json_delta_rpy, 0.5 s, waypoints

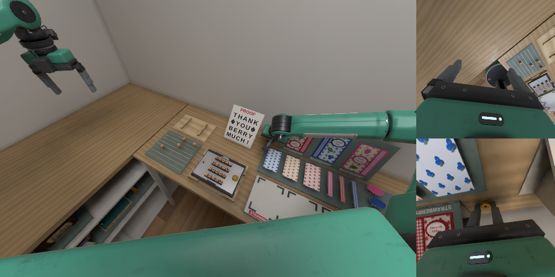R 557 -391 11, 39 -29 -87, 60 80 0, 24. L 644 412 298, 0 0 -100, 0 -100 0, 110. Camera 133 -9 562, 65 -8 -76, -12 -99 0

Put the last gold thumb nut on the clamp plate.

{"right": {"position": {"x": -12.0, "y": 8.0, "z": 19.4}, "grip": 0.14}, "left": {"position": {"x": -0.2, "y": 0.0, "z": 0.1}, "rotation": {"roll": 0.0, "pitch": -0.1, "yaw": 0.0}}}
